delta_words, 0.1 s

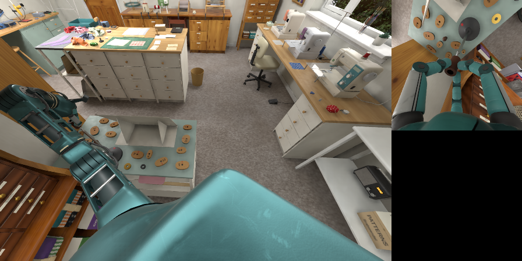R -542 445 375, -25 96 13, 8 15 -98, 19, tips 0 -22 152, 9 5 150, -18 10 152. Base. Head -54 53. Camera 1581, 0 80 60, 100 0 0

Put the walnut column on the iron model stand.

R down 3 away 3 tipaway 0 close 14t500505498i500500500m506497497 B500500500
